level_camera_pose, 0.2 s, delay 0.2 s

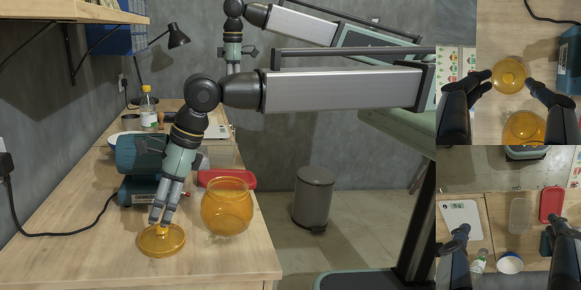R 46 183 951, 0 100 0, 7 0 -100, 126, tips 0 -75 146, 12 74 147, -12 74 147. L -107 333 497, -33 94 -4, -8 2 100, 56, tips 0 37 146, 12 -36 147, -12 -36 147. Camera 418, 1 37 93, 100 -2 0
R511546488500600500507500400126t500500500i500500500m500500500 L473583374467594496492502600056t500500500i500500500m500500500

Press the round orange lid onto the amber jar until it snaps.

L473595374467594496492502600040t500491500i500508500m500508500
